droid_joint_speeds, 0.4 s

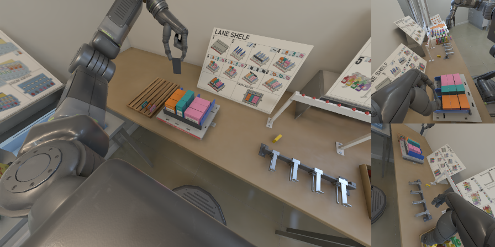R joints 94 107 -69 120 119 -76 -29, 295 -402 209, 0 0 -100, 71 70 0, 79, tips 15 0 124, 24 94 126, 6 94 125, -10 40 66, -21 39 60. L joints 90 49 -54 65 116 -109 -35, 478 306 260, -33 -11 -94, -33 94 1, 16, tips 15 -25 124, 15 -68 126, 6 -45 62, -10 -43 56, -22 -42 50. Torso joints 269. Base. Head 29 52. Camera 85 37 498, 49 30 -82, 49 -87 -3

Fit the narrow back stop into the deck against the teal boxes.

[0.00, 0.00, 0.00, 0.00, 0.00, 0.00, 0.01, 0.17, 0.000, 0.000, 0.000, 0.000, 0.000, 0.000, 0.000, 0.000, 0.000, 0.000, 0.000, 0.000, 0.000, 0.000, 0.000, 0.00, -0.31, -0.50, -0.10, 0.19, 0.10, -0.59, 0.99, 0.000, 0.000, 0.000, 0.000, 0.000, 0.000, 0.000, 0.000, 0.000, 0.000, 0.000, 0.000, 0.000, 0.000, 0.000, 0.000, 0.000, 0.000, 0.000, 0.00, 0.00]
